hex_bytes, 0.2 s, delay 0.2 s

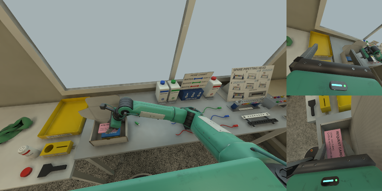R -205 532 281, -58 81 -8, -13 1 99, 57. L -622 309 118, 25 34 91, 94 -31 -14, 110. Base. Head -8 44. Camera 662, 0 70 72, 100 0 0

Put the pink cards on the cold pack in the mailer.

74182B91E7FF7F87DD8E1800800800800800800000800800800800800
